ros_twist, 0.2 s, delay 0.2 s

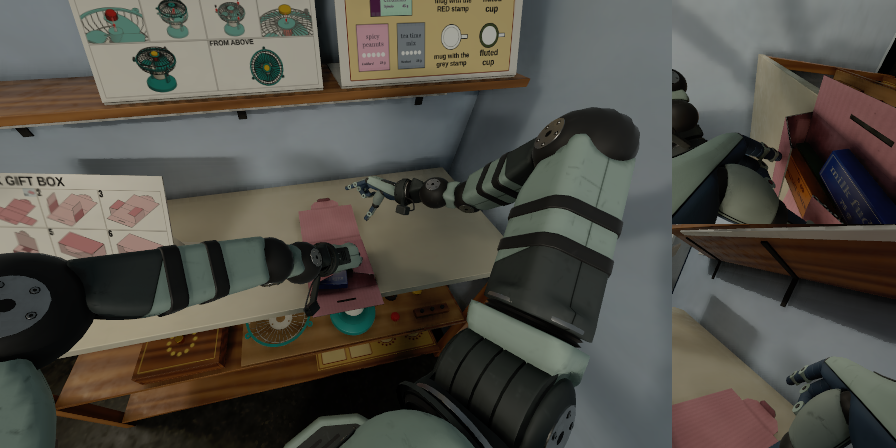R 514 -383 899, 38 50 -78, 89 2 45, 60, tips 13 -10 103, 12 89 104, 5 37 62, -9 33 55. L 404 -254 846, 51 -17 -85, 31 95 -1, 64, tips 13 15 100, 13 -88 104, 6 -37 62, -8 -34 55. Base. Head -34 46. Camera 120 -48 1344, 58 -39 -72, -56 -83 0

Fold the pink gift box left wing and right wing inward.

right_twist: {linear: {x: 0.097, y: -0.097, z: -0.059}, angular: {x: 0.44, y: 0.26, z: -0.49}}
right_gripper: {position: 0.061}
right_thumb: {thumb_x: 0.000, thumb_y: 0.000, thumb_z: 0.000}
right_index: {index_x: 0.000, index_y: 0.000, index_z: 0.000}
right_middle: {middle_x: 0.000, middle_y: 0.000, middle_z: 0.000}
right_ring: {ring_x: 0.000, ring_y: 0.000, ring_z: 0.000}
left_twist: {linear: {x: 0.000, y: 0.000, z: 0.000}, angular: {x: 0.00, y: 0.00, z: 0.00}}
left_gripper: {position: 0.064}
left_thumb: {thumb_x: -0.006, thumb_y: -0.002, thumb_z: 0.002}
left_index: {index_x: 0.000, index_y: 0.000, index_z: 0.000}
left_middle: {middle_x: 0.000, middle_y: 0.000, middle_z: 0.000}
left_ring: {ring_x: 0.000, ring_y: 0.000, ring_z: 0.000}
cmd_vel: {linear: {x: 0.000, y: 0.000}, angular: {z: 0.00}}
head: {pan: 0.00, tilt: 0.00}
